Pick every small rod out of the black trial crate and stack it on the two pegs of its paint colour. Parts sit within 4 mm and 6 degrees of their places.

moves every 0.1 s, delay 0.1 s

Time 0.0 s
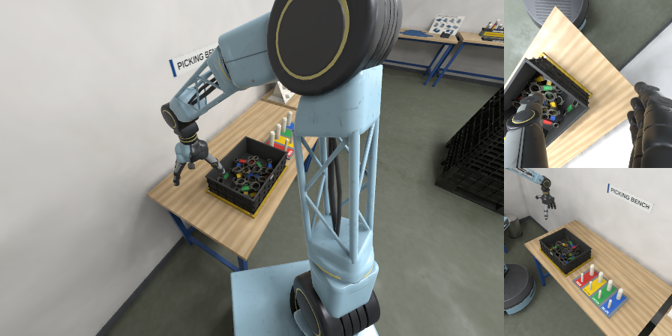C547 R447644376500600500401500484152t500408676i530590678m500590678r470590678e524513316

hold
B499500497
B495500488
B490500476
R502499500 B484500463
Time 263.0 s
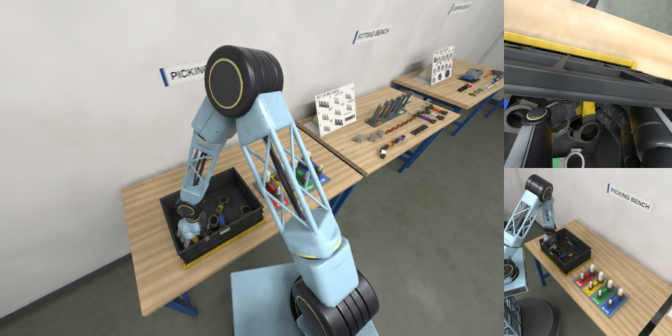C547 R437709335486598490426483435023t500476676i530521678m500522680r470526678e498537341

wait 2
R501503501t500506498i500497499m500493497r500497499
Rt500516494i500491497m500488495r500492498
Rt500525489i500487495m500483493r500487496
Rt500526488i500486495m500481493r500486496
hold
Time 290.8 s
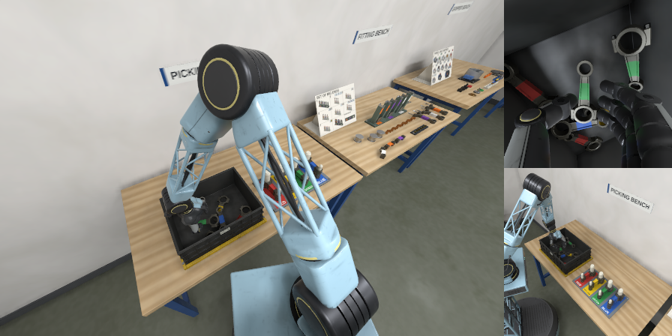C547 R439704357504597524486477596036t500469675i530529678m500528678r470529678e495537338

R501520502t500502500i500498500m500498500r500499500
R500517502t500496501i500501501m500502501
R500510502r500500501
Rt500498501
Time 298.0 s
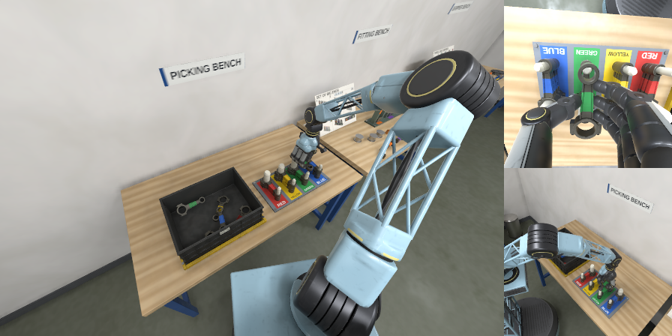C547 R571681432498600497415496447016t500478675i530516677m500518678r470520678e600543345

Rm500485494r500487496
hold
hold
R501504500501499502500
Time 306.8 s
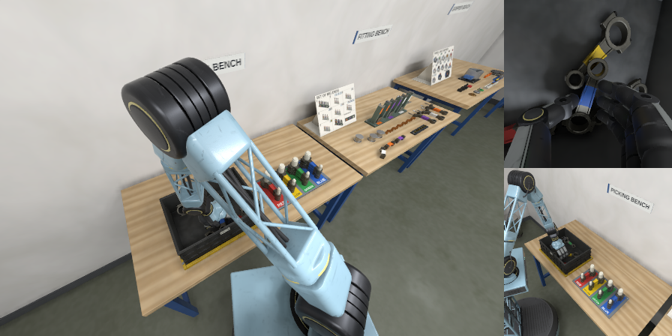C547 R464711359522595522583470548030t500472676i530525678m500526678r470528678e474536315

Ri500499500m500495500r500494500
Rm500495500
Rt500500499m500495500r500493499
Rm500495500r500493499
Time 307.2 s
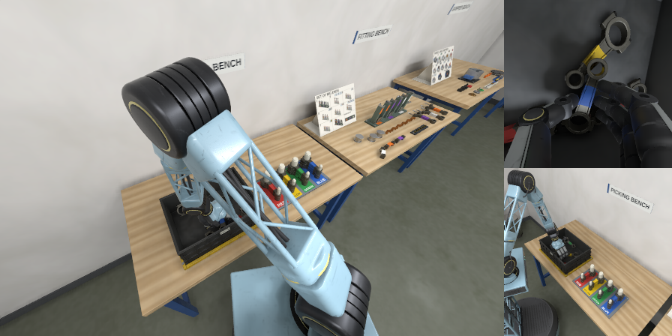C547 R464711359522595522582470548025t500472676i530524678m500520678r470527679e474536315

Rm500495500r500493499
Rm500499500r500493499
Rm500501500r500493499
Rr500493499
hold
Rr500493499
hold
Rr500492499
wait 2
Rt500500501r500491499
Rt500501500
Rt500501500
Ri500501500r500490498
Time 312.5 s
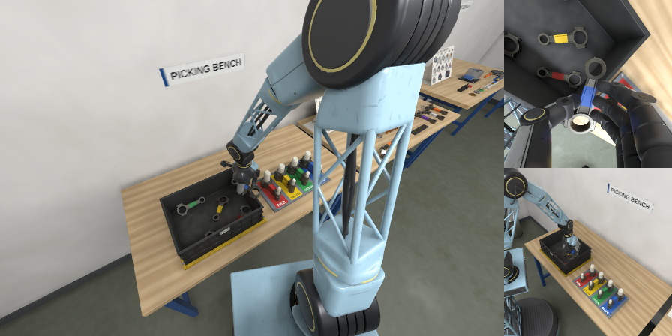C547 R495672383501599514530486595018t500475675i530521677m500517678r470516677e534511315

R529499518500478499500
R529500518500477500500
R528500518499477500500
R529500519499476500500
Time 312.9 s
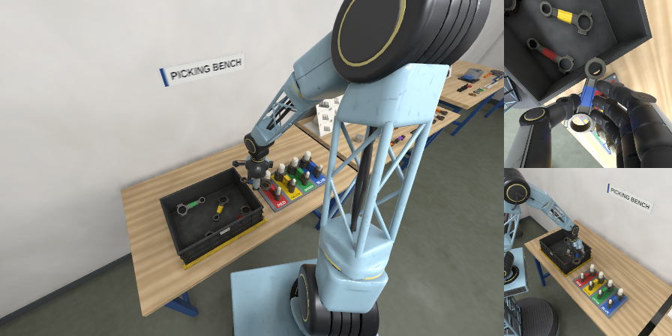C547 R507672391496599513498487599018t500475675i530521677m500517678r470516677e545512320

R530500520499475499500
R530500520499475499500
R531500520499474499500
R533500522499472499500
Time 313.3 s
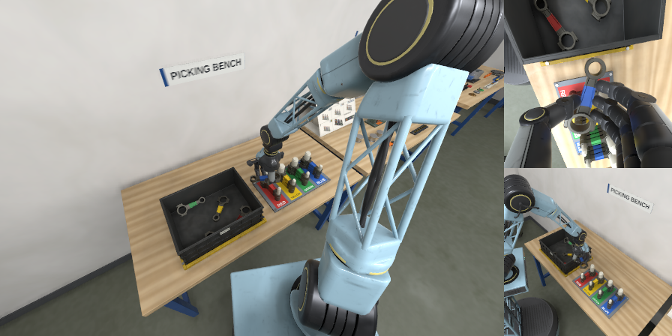C547 R518672399493599510463488592018t500475675i530521677m500517678r470516677e558515325

R536500524500470499500t500523491m500483493
R538500526500468499500e548519514
R541500527499465499500e551524515
R545500529499463499500
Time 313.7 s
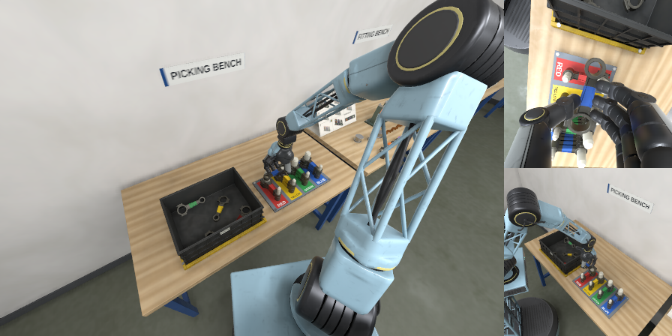C547 R533672409491599506427489568018t500475675i530521677m500517678r470516677e575521330

R545501530500462499500
R546501530500461499500
R546501531500460498500
R547501532500460498500
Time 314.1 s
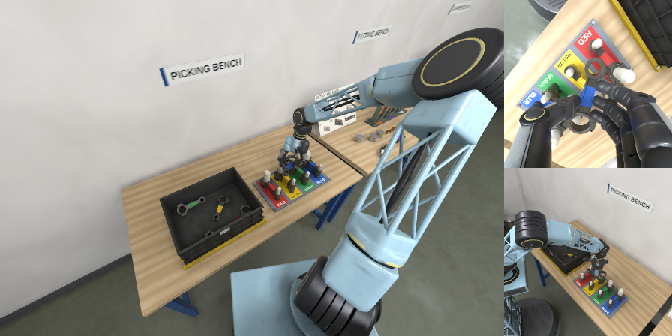C547 R552673421490600500402491519018t500475675i530521677m500517678r470516677e595533336

R546501532501460498500
R546501532501461499500e535536512
R546503531501463499500
R545507531501467499500
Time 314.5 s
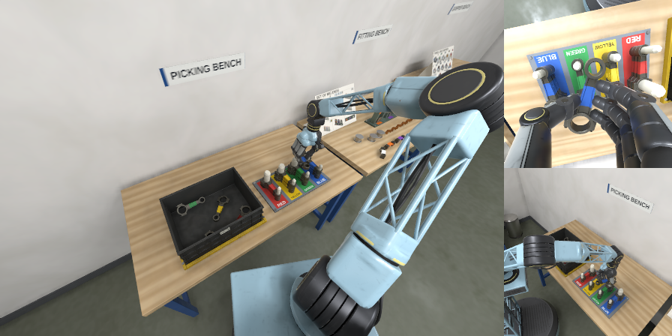C547 R571673434493600495407492464018t500475675i530521677m500517678r470516677e611547341

R542511529501473498500
R536513525501482499500
R528513519501489499500
R516508510501494499500
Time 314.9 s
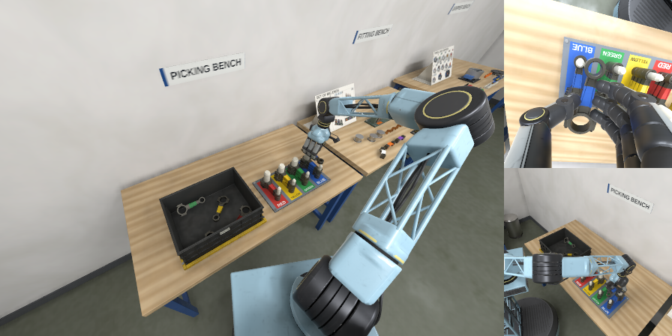C547 R588678445495600494425492435018t500475675i530521677m500517678r470516677e619561347

R504502504
hold
R498498500
hold
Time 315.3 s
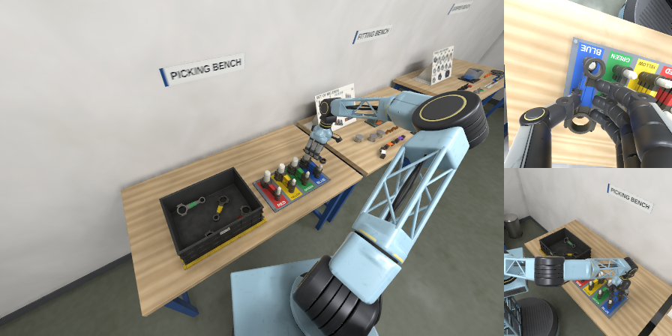C547 R591680447496600494427493432018t500475675i530521677m500517678r470516677e621564348

hold
hold
R500504500502500498500e501501500
R500509500503500497500
R500513500
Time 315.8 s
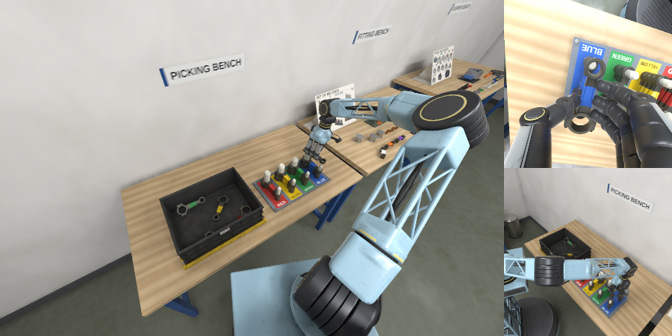C547 R591681447498600496427496432018t500475675i530521677m500517678r470516677e620564348

R500514500
R500515500
R500514500
R500513500501500500500
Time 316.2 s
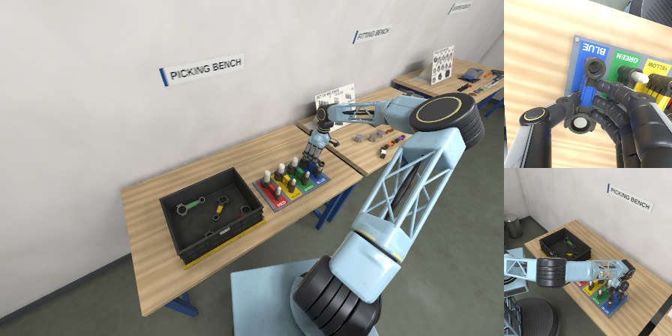C547 R591687448499600497427497432018t500475675i530521677m500517678r470516677e621566350

R500513500m500482493
R500513500
R500513500t500517494i500491497m500486495r500492497
R500508500t500506498i500497499m500495498r500497499
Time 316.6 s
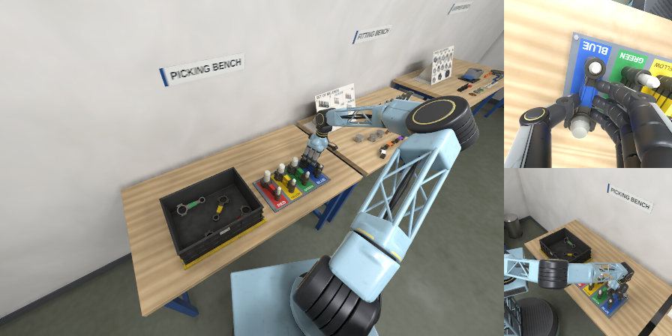C547 R591693448499600497427498432018t500475675i530521677m500517678r470516677e621569351

Rt500499500i500501500m500501500r500501500
hold
Ri500501500m500501500r500501500
Rt500500499i500501500m500501500r500501500
Rt500498500i500503500m500503500r500503500
Rt500497500i500503500m500503500r500504500
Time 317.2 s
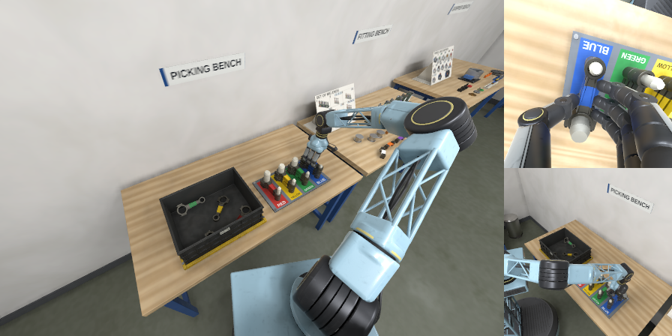C547 R591695448499600498427498432023t500473675i530523678m500519678r470518678e621570352

Rt500497500r500503500
Rt500498500m500502500r500502500
Rm500505500r500505500
Rt500501500i500501500m500505500r500505500
hold
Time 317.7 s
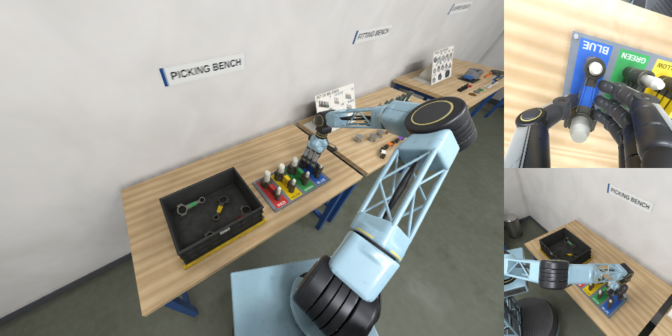C547 R591695448499600498427498432030t500470675i530526678m500523678r470522678e621570352

Rt500501501
hold
R500498500r500501501
R500488500r500501500
R500474499
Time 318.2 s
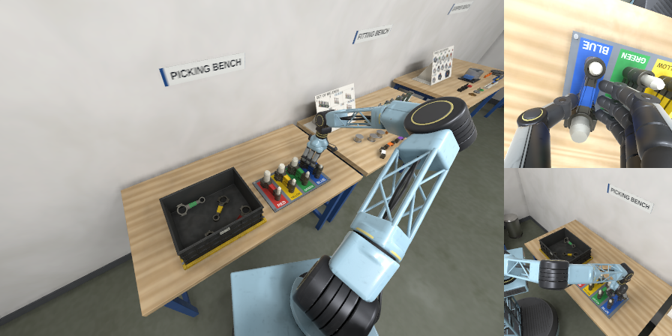C547 R591694448499600498427498432033t500471676i530526678m500527678r470526678e621570352

R500458499e498481488
R496450498t500499500i500502500m500502500r500502500e496477486
R483454491500504500500t500495500i500505500m500505500r500505500e490472486
R466465483499507500500t500492500i500508500m500508500r500508500e484469487
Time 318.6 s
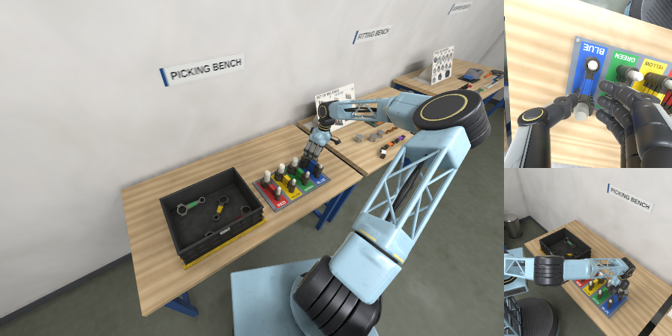C547 R590680447499600498427498432033t500471676i530527678m500527678r470527678e620562347

R451480475499510500500t500489500i500511500m500510500r500510500e479470491
R444492472500512500500t500488500i500511500m500511500r500511500e477473494
R441500469500513500500i500509500m500509500r500509500
R442500469500513501500
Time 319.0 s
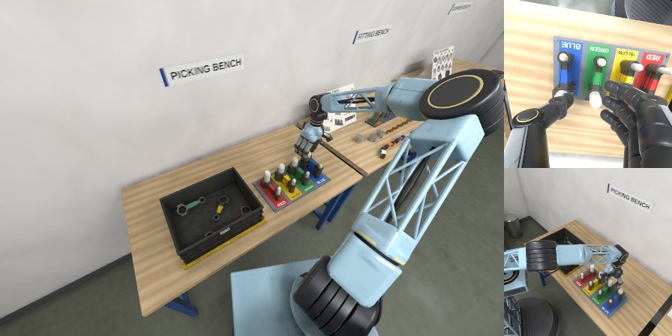C547 R573670438499600498419498442054t500461676i530538678m500537678r470537678e612550343

R442500469500513501500
R442500469499513501500
R440500469499513501500e469482500
R440500470500513501500e469483500
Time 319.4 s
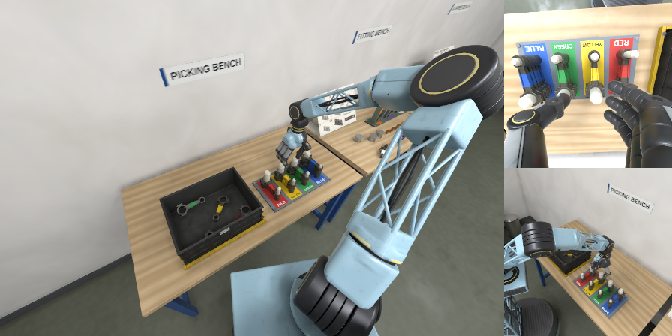C547 R549670425499600499409499458064t500456676i530543678m500543678r470543678e599539342

R441500469500512501500e467484500
R442500469500512500500e465485500
R441500469500513500500
R441499470500513501500
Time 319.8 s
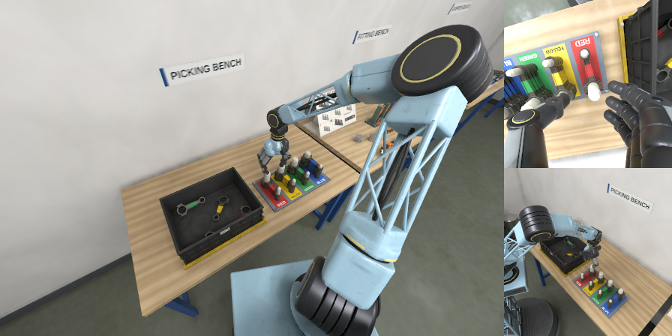C547 R525670413499600499403499476064t500456676i530543678m500543678r470543678e585532341

R441499469500513501500
R442500470500512501500
R441500469500512501500e463493502
R442500470500513501500
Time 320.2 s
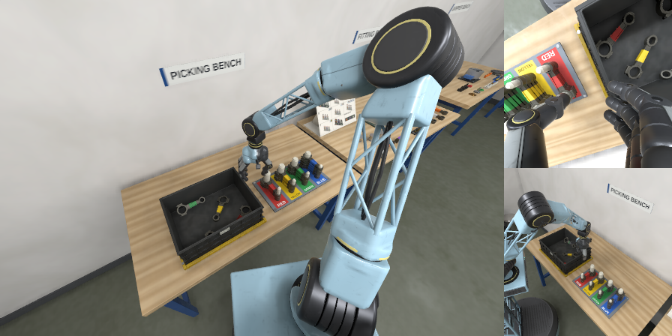C547 R501670400499600500400499494064t500456676i530543678m500543678r470543678e568527341

R442500469500513501500
R442501470500512501500
R445506472500510500500
R452512475500508500500
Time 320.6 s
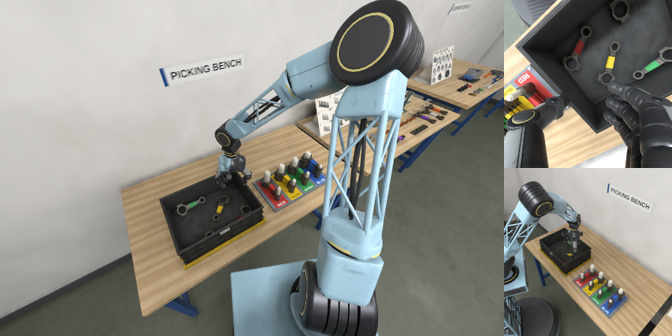C547 R477671387498600501401498513064t500456676i530543678m500543678r470543678e551524341

R461517479500506501500e470509511
R470517484500503501500
R484511491
R494504497
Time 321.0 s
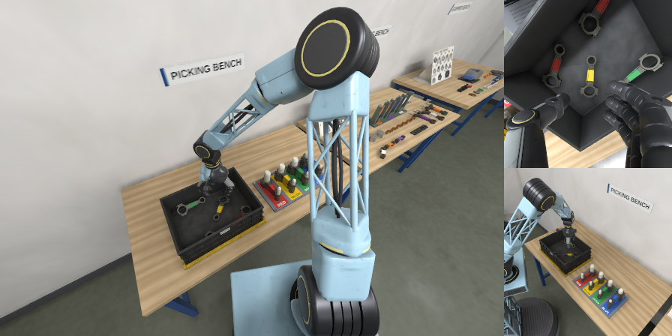C547 R460677378499600501402499522064t500456676i530543678m500543678r470543678e538528345

R500500499
hold
hold
hold
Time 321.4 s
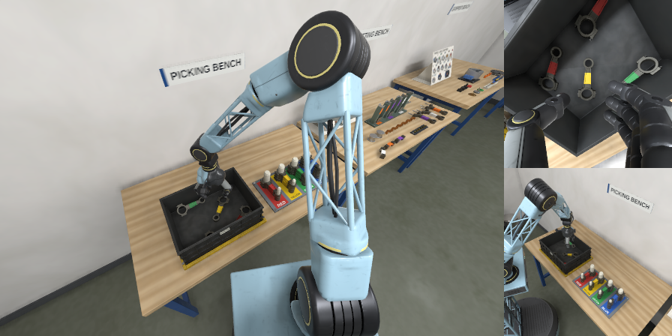C547 R458678377498600501402498522064t500456676i530543678m500543678r470543678e536528345

hold
R500500500500501500500
hold
hold
R500509500t500502500i500498500m500498500r500498500
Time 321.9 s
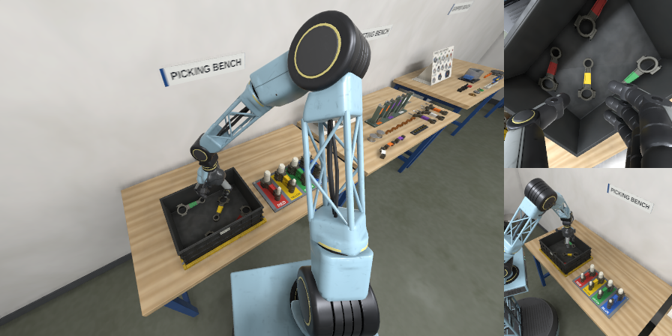C547 R458678377498600501403498523064t500456676i530543678m500543678r470543678e536528345

R500519500t500506500i500495500m500494500r500495500
R500527500t500509500i500492500m500491500r500492500
R499529500t500511500i500490500m500489500r500490500
R500529500500500501500t500506500i500489500m500494500r500489500
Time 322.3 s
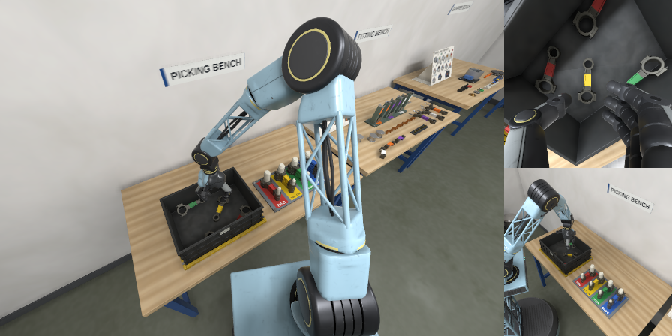C547 R458685377499600501403498523055t500460676i530539678m500538678r470539678e534531348

R499529499t500506500i500495500m500494500r500495500
R500529499t500505500i500496500m500496500r500496500
R499529499t500506498m500496499
R499528500t500502500i500499500m500498500r500499500e488516512
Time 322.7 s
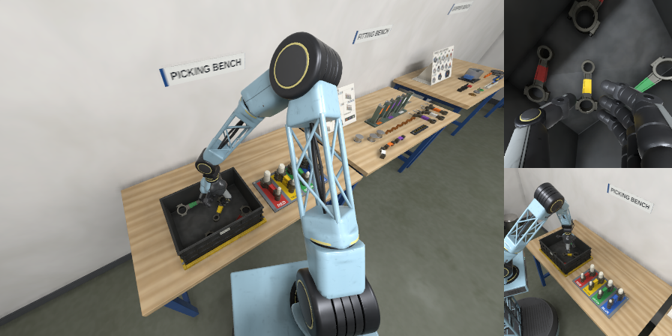C547 R458697377498600500403498523039t500468676i530530678m500530678r470530678e528537354

R500527500i500499500r500499500
R501525500
R500522500
R500520500
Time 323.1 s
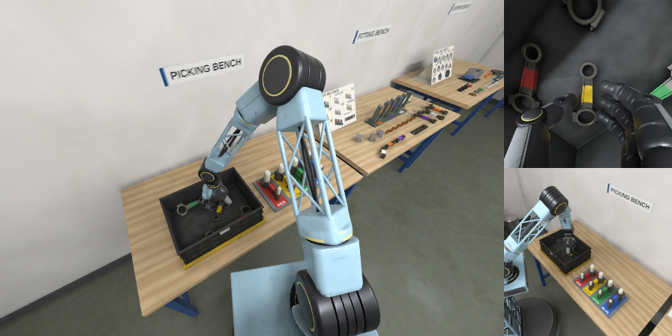C547 R457708377498600500403498522035t500470676i530528678m500528678r470528678e523544359

R500517500
R500510500
hold
hold
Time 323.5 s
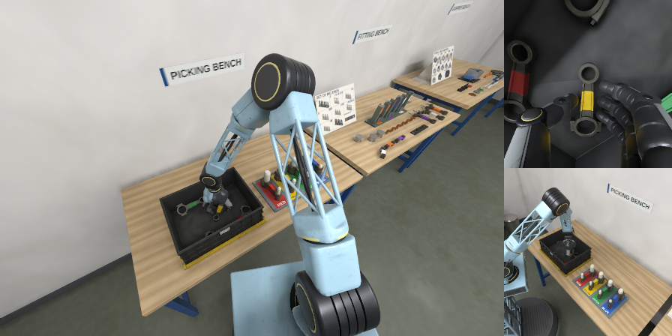C547 R458714377498600500403498523034t500470676i530528678m500528678r470528678e519547361

hold
hold
Rt500503500i500497500m500496500r500497500
Rt500504500i500496500m500495500r500496500
Ri500496500m500494500r500496500
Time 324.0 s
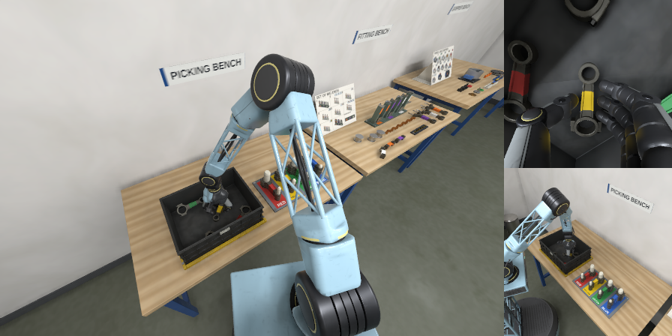C547 R458714377499600500403499523032t500471676i530527678m500526678r470527678e519547361

Rt500504500i500496500m500494500r500496500
R499504500t500504500i500496500m500494500r500496500
Ri500496500m500494500r500496500
Rt500505500i500496500m500500499r500495500
Ri500496500r500495500
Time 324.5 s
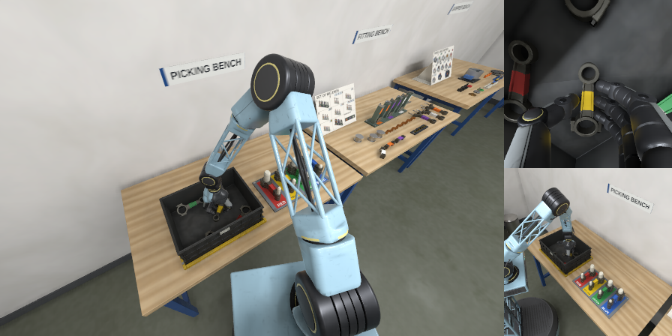C547 R458714377499600500403499523024t500472676i530521678m500519679r470522678e519547361

Ri500496500m500501500r500501500
Rt500505500i500496500r500501500
Ri500496500m500501500
Ri500496500
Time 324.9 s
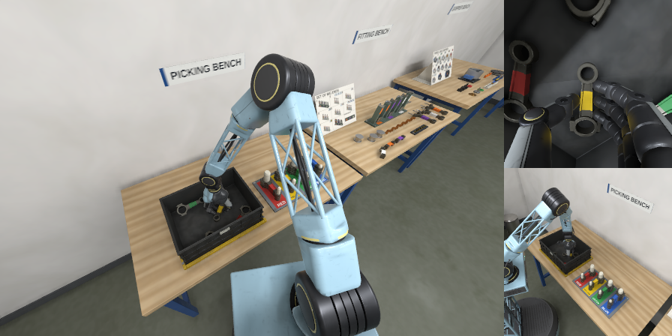C547 R458714377499600500403499523023t500474676i530516678m500520678r470521678e519547361

Rt500505500i500501500
Rt500505498i500498499m500497499r500497499
Rt500515495i500492497m500492498r500492498
Rt500524490i500487495m500487496r500487495
R498499500t500525489i500486494m500488496r500487495
R499491500r500487495
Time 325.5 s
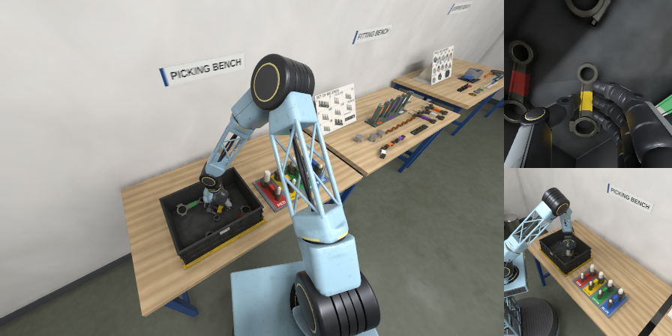C547 R458714377499600500403499523017t500476675i530514678m500517677r470519678e519547361

R499478499
R500465498i500487495
R499454498e523475483
R498448497500501500500e525473480
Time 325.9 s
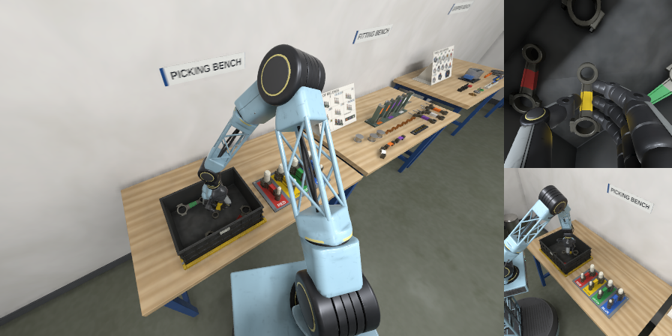C547 R457704377498600501403498523017t500477675i530514677m500517677r470519678e523542358

R498445497
R498445496
R497451496
R498462497499500499500
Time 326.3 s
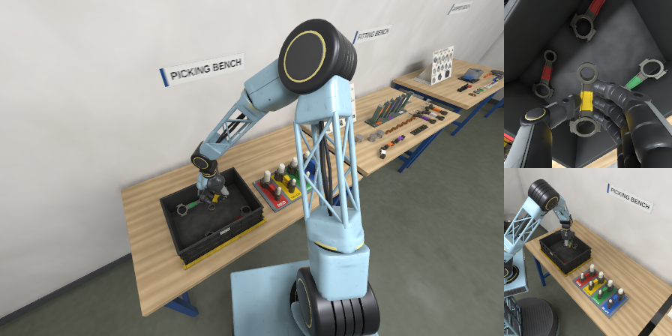C547 R457683375498600501403497523017t500477675i530514677m500517677r470519678e532531348

R498476499
R499489500
hold
R500499500
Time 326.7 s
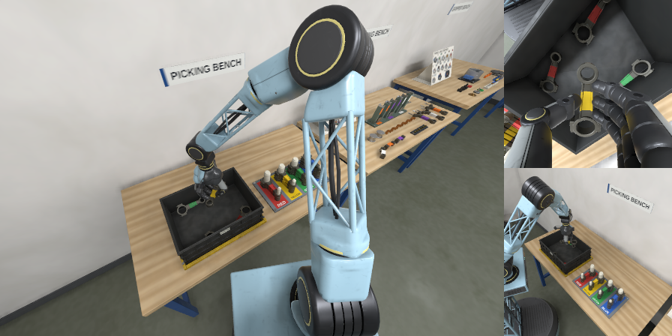C547 R456674374498600500403498523017t500477675i530514677m500517677r470519678e536526342

hold
hold
hold
R512498505501498500500
R524496511501495500500
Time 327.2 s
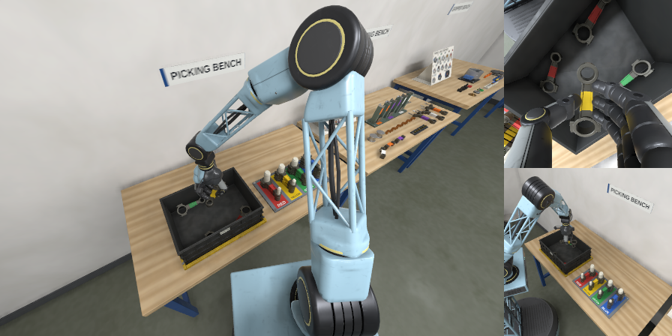C547 R456674375499600500403499523017t500477675i530514677m500517677r470519678e536526343

R541493518501492500500e532496497
R550492523501490500500e540497496
R557495527501488500500e544498495
R559497527501486500500e543500496
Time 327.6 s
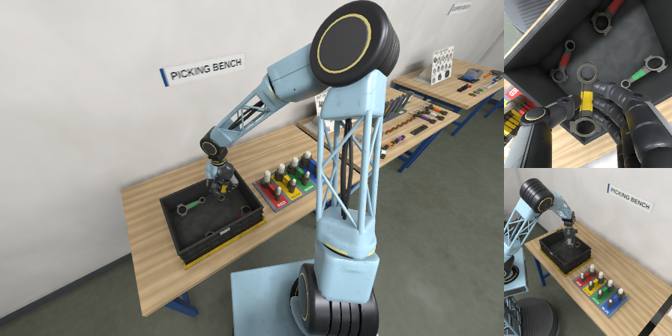C547 R470672381498600501401498513017t500477675i530514677m500517677r470519678e547525341

R560500528500484500500e544503498
R560501528500483500500e544505499
R560502528501483500500
R559501528501483500500
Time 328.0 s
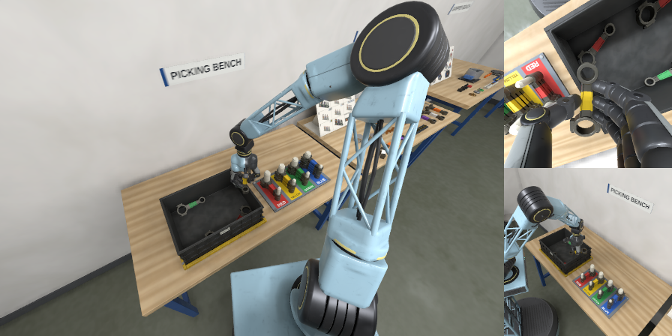C547 R494672393497600501400497491017t500477675i530514677m500517677r470519678e566526340

R560502527501483500500
R560502528501483500500e546515498
R560503527501484500500
R557504527501485500500
